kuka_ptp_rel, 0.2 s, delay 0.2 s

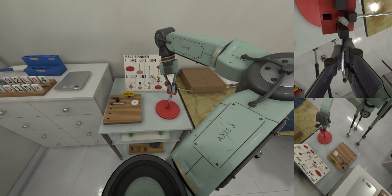R joints 66 121 -88 97 -62 109 51, 642 -161 240, -27 -23 -94, -30 -90 31, 3. Torso joints 575. Base. Head -3 45. Camera 237 -4 586, 70 -4 -71, -5 -100 0

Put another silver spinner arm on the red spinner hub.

PTP_REL {A1 0.07, A2 -0.04, A3 -0.01, A4 0.16, A5 -0.03, A6 -0.09, A7 0.08}
GRIP(0.0)
